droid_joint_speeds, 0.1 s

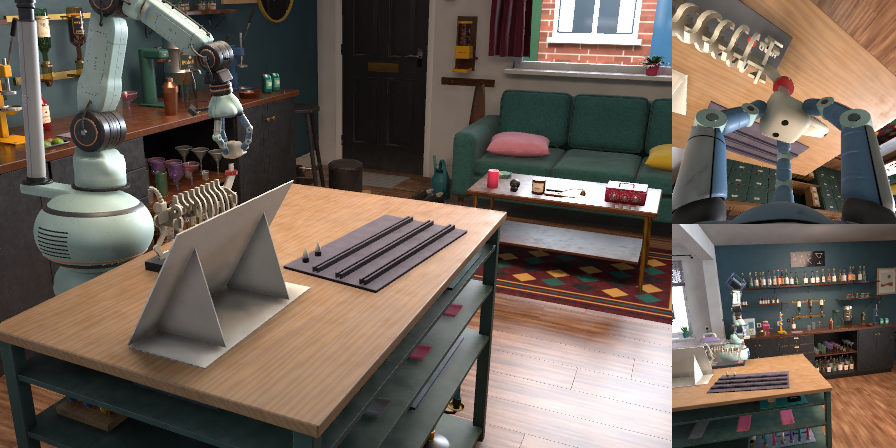R joints 83 5 116 12 53 -89, 80 -403 266, 9 -9 -99, 100 0 9, 47, tips 0 -30 146, 28 16 146, -28 16 146. Torso joints 307. Base. Camera -1504 -1522 683, 85 42 -32, 45 -89 0

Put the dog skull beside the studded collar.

[0.01, -0.02, 0.08, 0.01, -0.06, -0.03, 0.78, 0.000, 0.000, 0.000, 0.000, 0.000, 0.000, 0.000, 0.000, 0.000, 0.000, 0.000, 0.000, 0.00]
